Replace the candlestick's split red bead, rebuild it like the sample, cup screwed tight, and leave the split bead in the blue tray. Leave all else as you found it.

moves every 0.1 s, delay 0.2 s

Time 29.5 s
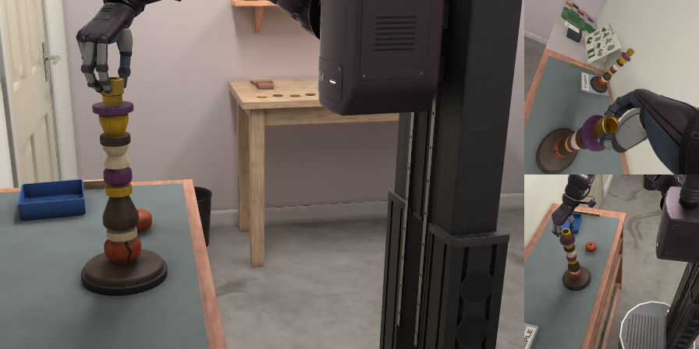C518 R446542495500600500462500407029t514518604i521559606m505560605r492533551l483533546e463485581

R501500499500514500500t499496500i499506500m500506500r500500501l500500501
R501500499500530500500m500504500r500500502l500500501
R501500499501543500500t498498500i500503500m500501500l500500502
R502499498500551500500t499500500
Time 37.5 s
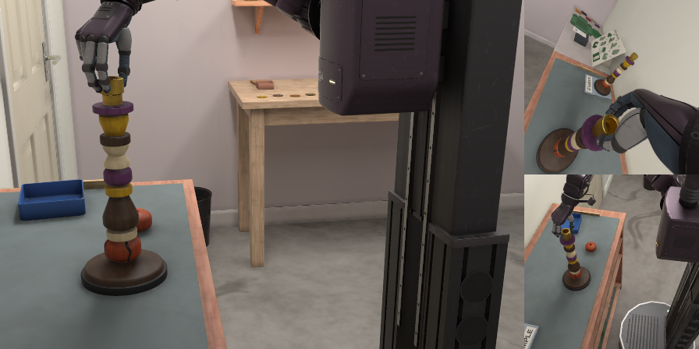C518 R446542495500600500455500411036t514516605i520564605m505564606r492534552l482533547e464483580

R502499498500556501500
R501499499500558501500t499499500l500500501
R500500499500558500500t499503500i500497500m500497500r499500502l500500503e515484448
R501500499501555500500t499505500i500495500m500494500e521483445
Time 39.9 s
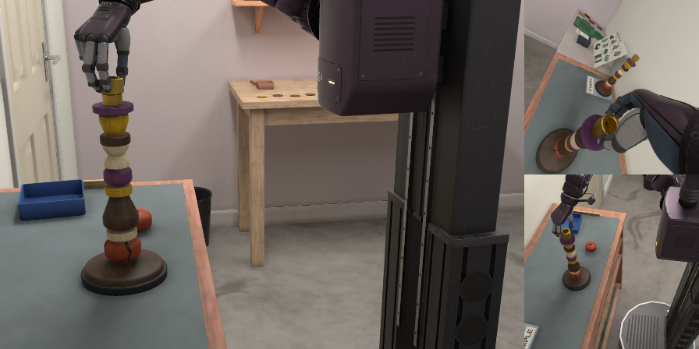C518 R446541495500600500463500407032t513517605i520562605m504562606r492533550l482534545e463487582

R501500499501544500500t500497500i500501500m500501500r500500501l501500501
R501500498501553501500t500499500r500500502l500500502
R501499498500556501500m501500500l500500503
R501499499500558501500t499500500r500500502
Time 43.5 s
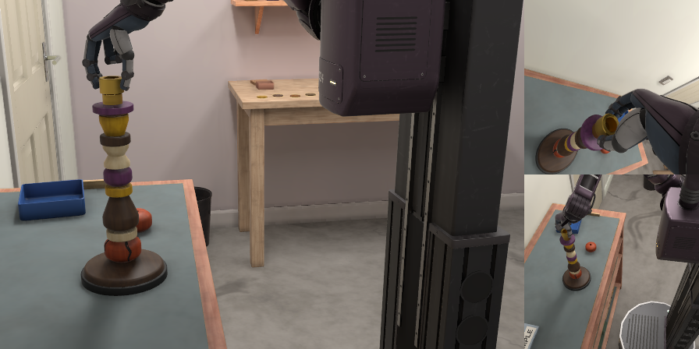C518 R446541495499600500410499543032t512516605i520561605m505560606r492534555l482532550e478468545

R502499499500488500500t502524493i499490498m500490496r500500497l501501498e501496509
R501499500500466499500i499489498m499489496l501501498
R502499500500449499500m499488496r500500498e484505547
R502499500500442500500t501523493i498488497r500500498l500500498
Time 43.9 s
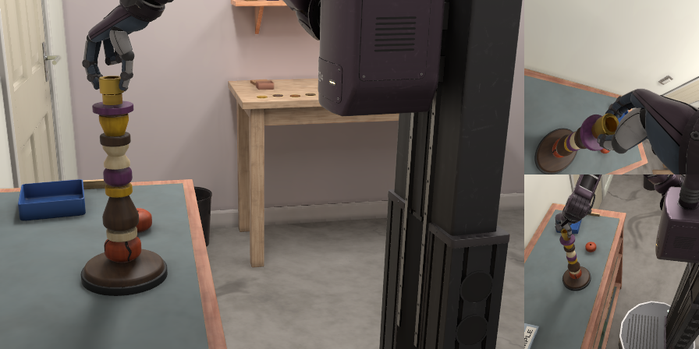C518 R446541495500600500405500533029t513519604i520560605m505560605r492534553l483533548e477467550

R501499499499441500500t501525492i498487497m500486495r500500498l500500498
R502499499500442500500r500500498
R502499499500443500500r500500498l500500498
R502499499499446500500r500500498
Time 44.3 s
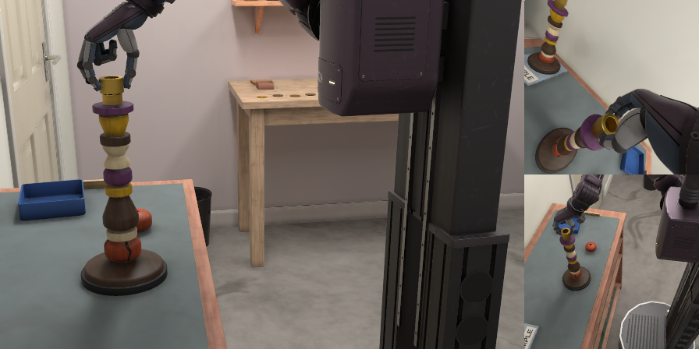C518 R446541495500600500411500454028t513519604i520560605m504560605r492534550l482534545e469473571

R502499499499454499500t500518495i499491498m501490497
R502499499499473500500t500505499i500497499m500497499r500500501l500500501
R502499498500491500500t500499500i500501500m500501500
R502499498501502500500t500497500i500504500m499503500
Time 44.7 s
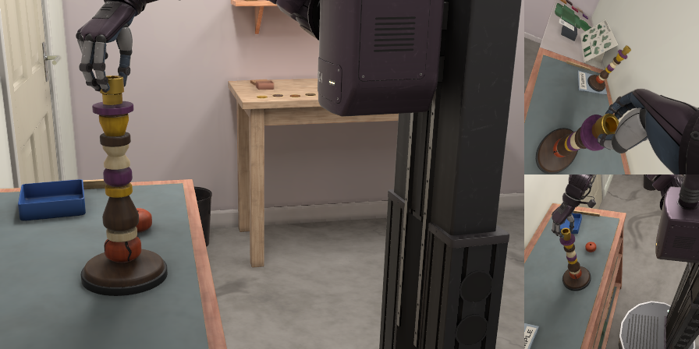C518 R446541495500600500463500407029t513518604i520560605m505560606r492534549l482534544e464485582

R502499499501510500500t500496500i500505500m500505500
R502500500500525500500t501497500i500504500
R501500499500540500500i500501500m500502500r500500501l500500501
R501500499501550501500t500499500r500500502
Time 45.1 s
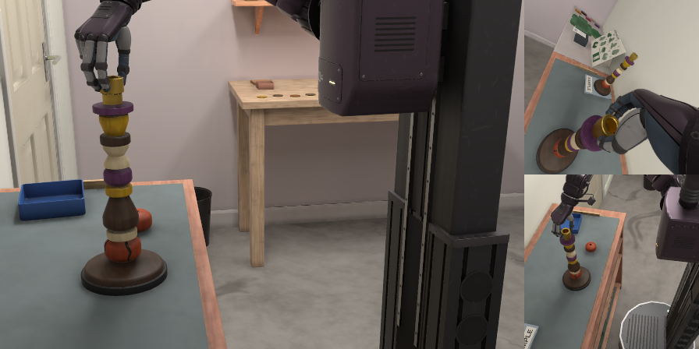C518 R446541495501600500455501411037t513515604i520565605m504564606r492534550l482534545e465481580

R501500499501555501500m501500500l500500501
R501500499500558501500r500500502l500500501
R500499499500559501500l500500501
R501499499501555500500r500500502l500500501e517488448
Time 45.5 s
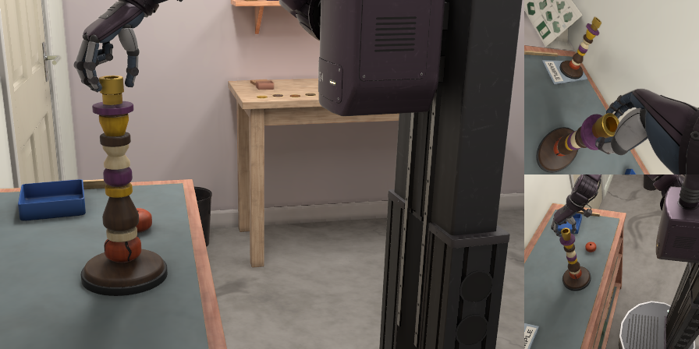C518 R446541495500600500404500471039t513514604i520565605m505565606r492534552l482534546e471471565

R502500499501549500500t500502500i500498500m500497500r499500503l500499503e522488449
R502500499501535501500t500505500i500495500m500494500e519491463
R502499499500518501500
R501499500500505500500t500504500i500495500m500494499
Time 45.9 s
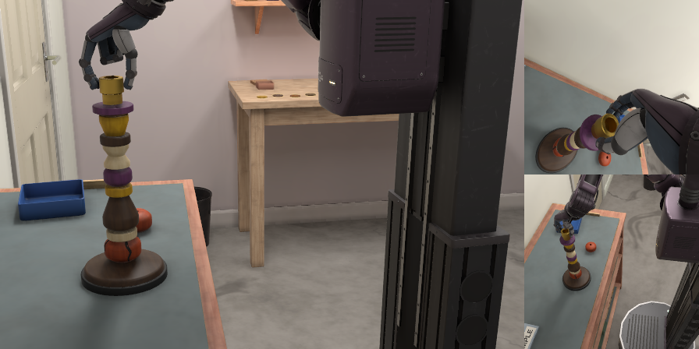C518 R446541495500600500407500538035t513515604i520563605m505563606r492533555l482533549e479467546

R501500501500498499500t500504500i499501500m500499499
R502500500500480500500t500507499i499497499m500496498
R502500500500459500500t501517496i499493498m500492497r500500498l501500498
R502499500500446500500t501525492i499486497m500486496e481508552
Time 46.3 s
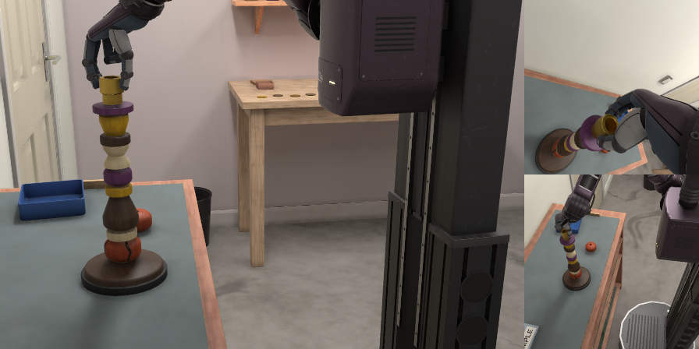C518 R446541495500600500408500539032t513517605i520562605m505561606r491533555l482533550e478467547

R501499500500442499500t501525492m500486495r500500497
R501499500499441500500i498486497m499485495l501500498
R501499499499441500500r500500498
R502499499500444500500t501525491r500500498l500500498
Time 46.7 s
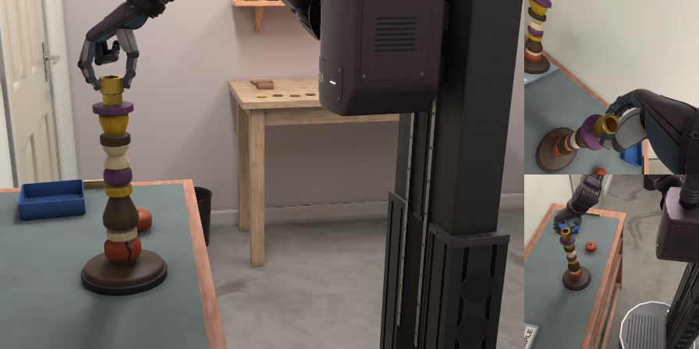C518 R446541495501600501406501466028t514519604i521560605m506561605r491533553l482533548e470472568

R501499499500448500500r500500498l500500498
R501499499499461500500t500513497i499493499m501493498r500500499l500500499e484535521
Rt500500501i501500500m501500500r500500501l500500501
R501500499500497500500t500498500i500502500m500502500
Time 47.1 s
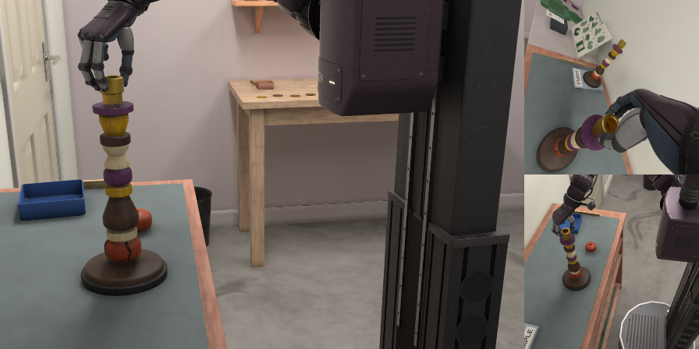C518 R446541495500600501455501410028t514519604i520560605m504560605r492533551l482533545e464485581

R502500499500504500500t500496500i500504500m499504500
R502500499500516500500i500504500m499504500
R501500499501533500500i500502500
R502500499501546500500t499498500i500501500m501501500r500500501l501500501
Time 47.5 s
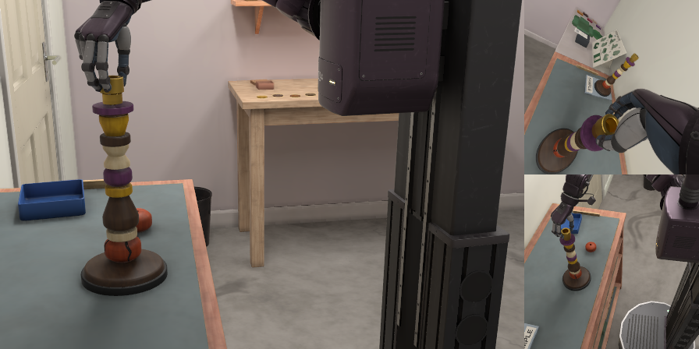C518 R446541495500600500459500409035t514516605i520563605m504563605r492533552l482533546e464484581

R502499499500554501500r500500502
R501499499500557501500r500501503l500500501
R500499499500558501500r500500502l500500501e514481449
R500500499501557500500t500506500i500495500m500495500r500501502l500500503e518483445
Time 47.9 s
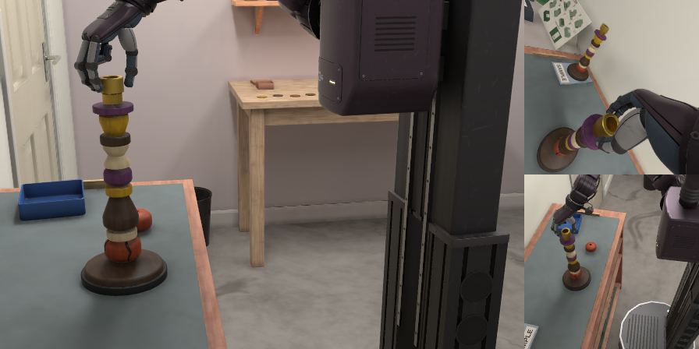C518 R446541495500600500407500462039t513514605i520565605m505565605r492533554l482533547e469474568

R501500499501555500500e525482444
R502499499501546500500i500495500m500495500
R503499499500526501500t500499500i500499500m500494500
R502500500t501506499i499496499m500496499
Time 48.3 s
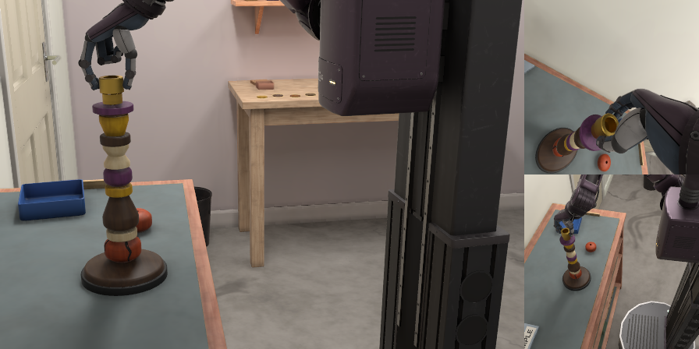C518 R446541495500600500407500536032t512517605i520561606m505561606r492534556l482533550e477468547

R502500501500501500500t501516496i498490498m500490497r500500497l500500498e503498496
Rt502527492i498486497m500487495
Rt502527491i498486497m500487495l501500498
R502499500500493500500t502527491i498485496m500486494r500500498l501501498
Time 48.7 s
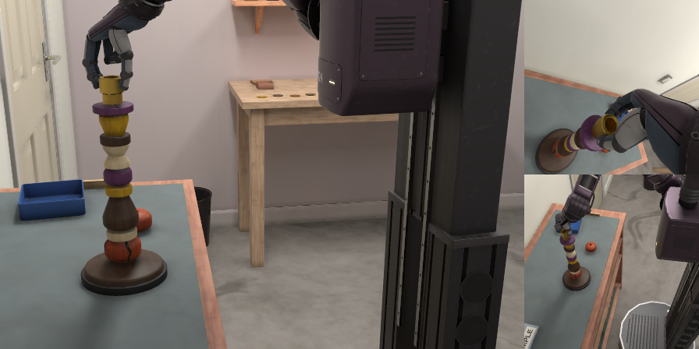C518 R446541495500600500410500543029t513519604i520560605m505560606r492534554l482533549e478467545

R501499500500473500500r500500498
R501499500500453499500r500500498l500500498
R502499500500444499500m499486495r500500498l500500498e480512554
R502500500500442500500
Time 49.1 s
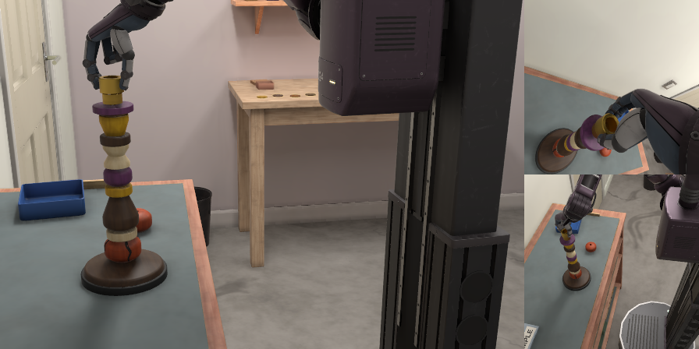C518 R446541495500600500400500510028t513519604i520560605m506560605r492534552l483534547e476467553

R502500499499441500500r500500498l500500498
R502499499499442500500
R502499499499446500500t501526491r500501498l500501498
R502499499500451500500t501522493i499487497m500488496l500500499
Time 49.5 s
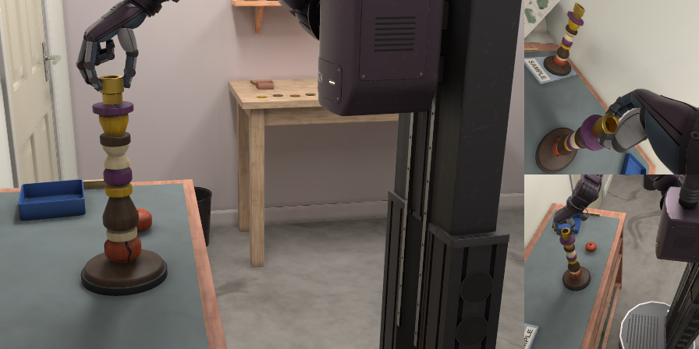C518 R446541495500600500419500441028t513519604i520560605m504560605r492534550l482534545e468476575

R502499499500468500500t500510498i500495499m500495499r500500499
Rt500499500i500501500m500501500r500499501l500499501
R502499499500500500500t500497500i499503500m500503500l500500501
R502500499500506500500t500496500i499505500m500505500
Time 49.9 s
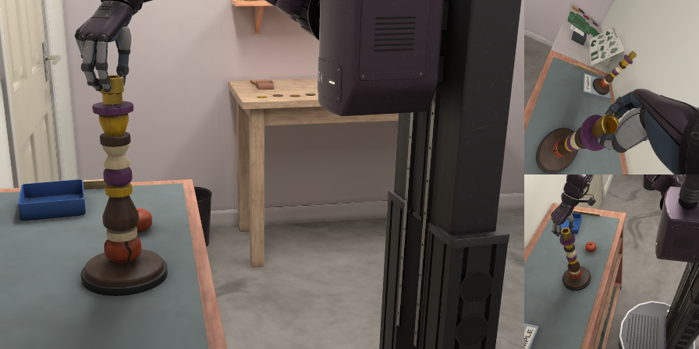C518 R446541495500600500463500407029t513518605i520560606m504560606r492534548l482534544e463485582

R501500499500521500500t500495500i500505500m500505500r500500503l500500502
R501500499501538500500t500497500i500503500m501503500r500500503l500500503
R502500499501549500500m501500500r500499503
R502499498500555501500i500499500r500500502l500500502
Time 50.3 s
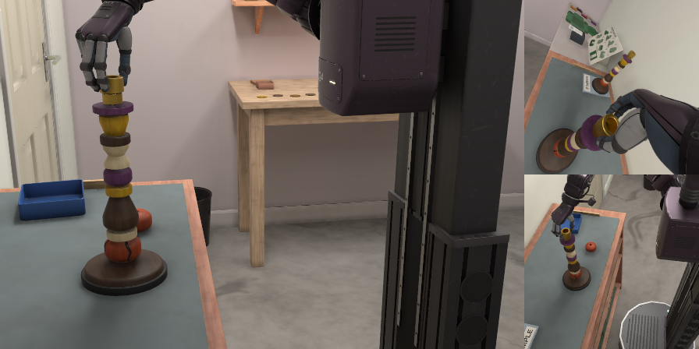C518 R446541495501600501439501421040t513513605i520566606m504566606r492534551l482533546e466479578

R501499499500558501500r500500502
R500499499500559501500r500501503l501499503
R501500500501556500500e519485446
R501500499501550500500l500500501e525484447
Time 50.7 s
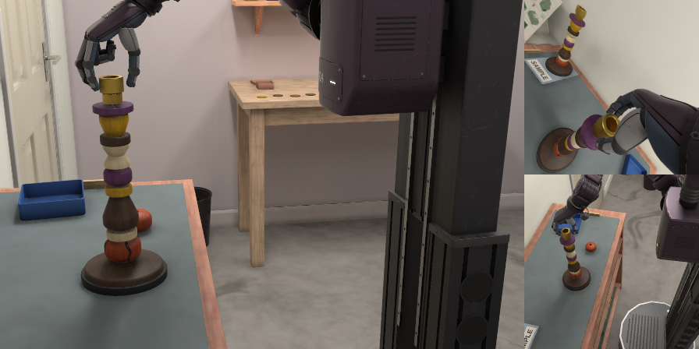C518 R446541495500600500401500489039t513513605i520565606m505565606r492533554l482533548e471471561

R502499499500538501500t500505500i500494500m500494500e522488459
R502499499500521501500
Rt500505500i500494500m500494500l500500501
R501501501500499499500t500505500i500499499m500499499
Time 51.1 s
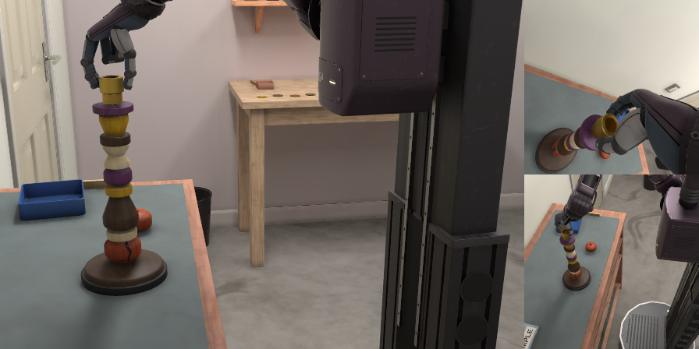C518 R446541495499600500408500540035t513515605i520563606m505563606r492534555l482533549e479466545

R502500500500484500500t500504499i500496499m500496498l501500500
R502500499500463500500t501515497i499492498m500492497r500500498l501500498e487503534
R502500500500448500500t501523493i499486497m500487496e478511551
R501500500500443499500t502526492i498484496m500485495r500500497l500500498e474521559
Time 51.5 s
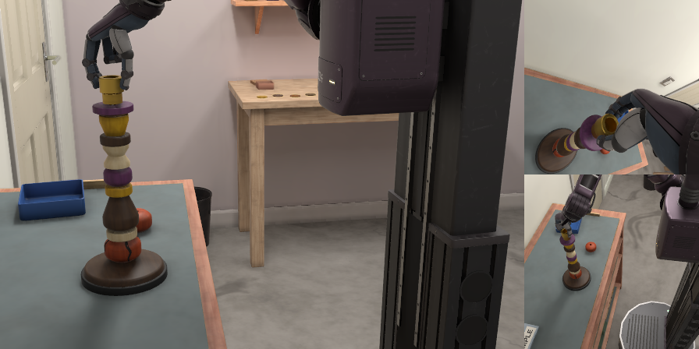C518 R446541495500600500404500529031t513518605i520561605m505561605r492534555l482533550e477466551

R501500500500443500500l500500498
R502500499500442500500t501525491r500500498
R503500499500443500500t501526491r500500498l501500498
R502499499499447499500r499500498
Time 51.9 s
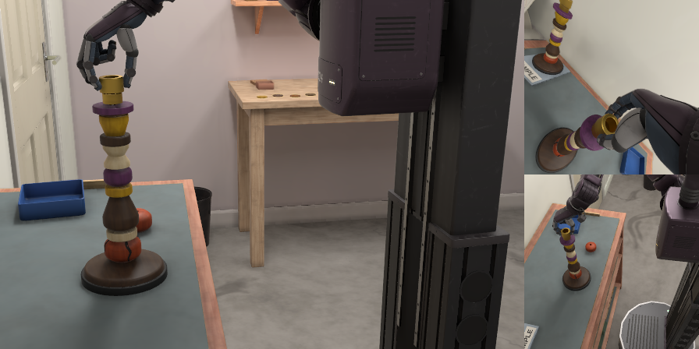C518 R446541495500600501413500451028t514519604i520560605m505560605r492534552l482533547e468476573

R502499499499458499500t501516496i499491498m500491497r500500499l500500499
R502499499499477500500t500503500i500498500m500498500r500500501l500500501
R502500499500494500500t500498500i500502500m500502500
R502500499500504500500t500497500i500504500m500504500l500500501
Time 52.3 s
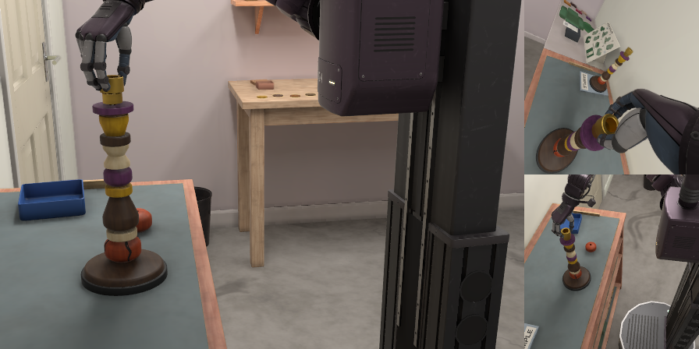C518 R446541495500600500462500407029t513519604i520560605m505560605r492534551l482533546e463486582

R502500499500513500500t500496500i500505500m500505500
R501500499500529500500m500503500
R501500499501544500500i500502500r500500501l500500501
R502499499501553500500r500500502
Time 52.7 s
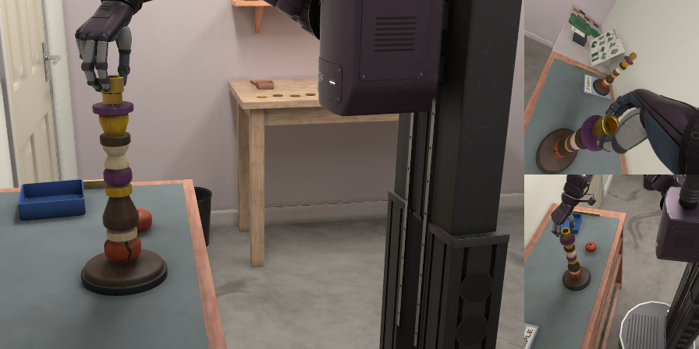C518 R446541495500600500446500416038t513514605i520565606m505565606r492534552l482533547e465482580

R502499498500557501500l500500501
R501499499500558501500r500500502l500500501
R500500500500558501500t500506500i499494500m500494500r500500502l500500502e517483447
R501500500501555500500e525480443
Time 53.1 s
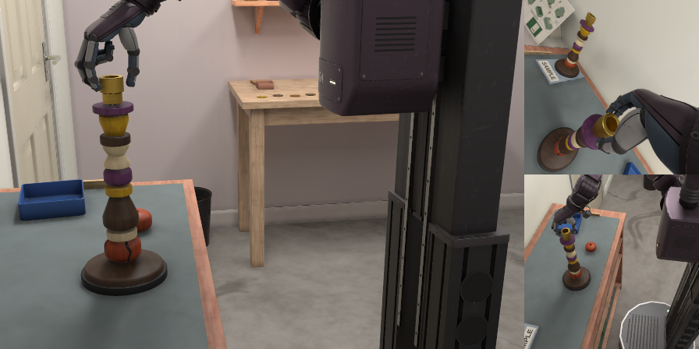C518 R446541495500600500405500468039t513513605i520565605m505565606r492534554l482533548e470473564

R502499499501549500500m500494500e527484447
R502499498501530500500t500500499i500499500
R502499499t501510498i500494499m500494498r500500499
R501499500500501500500t502519495i499489497m500489496r500500497l500500498
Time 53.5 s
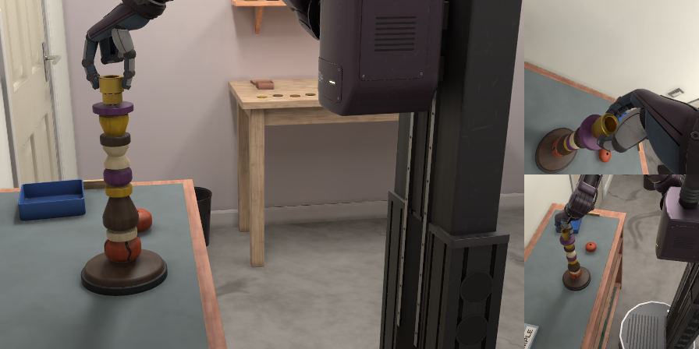C518 R446541495500600500408500539032t512517605i520562606m505561606r492534555l482533550e479467545

R502499500t503527492i498485496m499485494l501500498
hold
R502499500500496500500t503527491r500500498l501501498
R501499500500478500500i498486496r500500498
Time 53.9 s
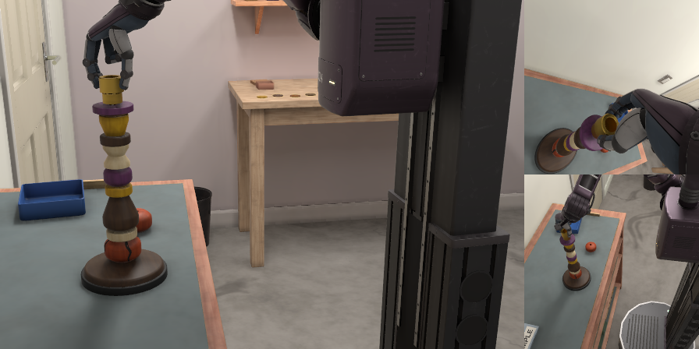C518 R446541495500600500410500543028t513519604i520560605m505560605r492534553l482533548e479467545

R501499499500457500500r499500498l500500498
R501499499500445500500r499500498l500500498e481509552
R501499499499442500500
R501499499499442499500t502526491i499485496r500501498l500500498
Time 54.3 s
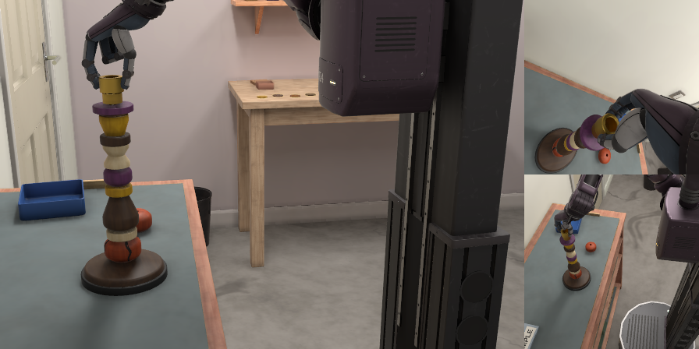C518 R446541495500600501400500504028t513519604i519560605m504560605r492534551l482533546e474468558

R502499499500442500500
R502499498500445500500e486527538
R502499498500448500500t501523493i499487497m501487496r500501499e483536530
R502499498499463501500t500511498i499494499m500494498
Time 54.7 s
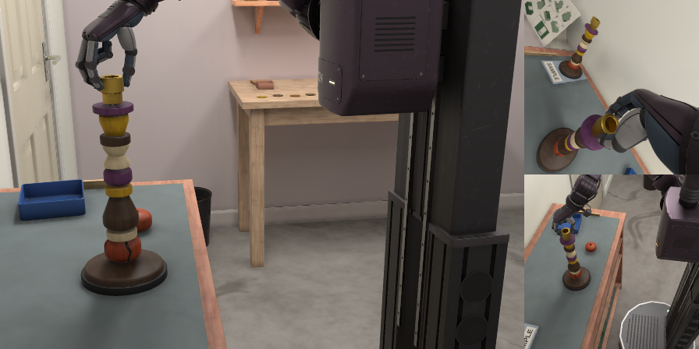C518 R446541495500600501429501429028t513519604i520560605m504560605r492534549l482533544e467478577

Rt501500500i500501500m500501500r500499500
R503499498500499501500t501498500i500503500m499503500r500499501
R503499498501506500500t500496500i500505500m500505500
R502500499501519500500t500495500i500506500m500505500r500500502l500500502e505488494
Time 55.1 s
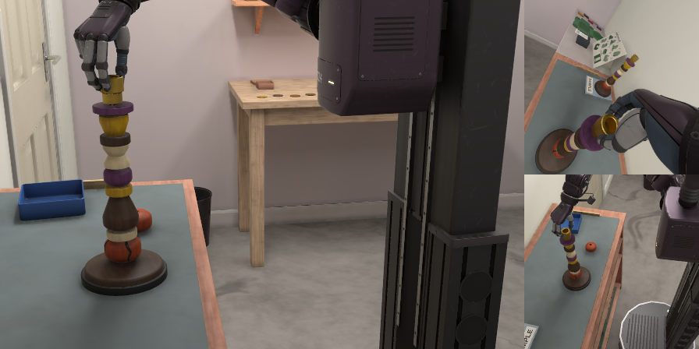C518 R446541495500600500464500407031t513517605i520561605m504560606r492534548l482533544e463486582

R500501500501536500500t500496500i500502500m501503500
R501500500500548500500t500499500r500501504
R501499499500555500500r500500503l500499504
R501499499500557501500r500500503e514476454
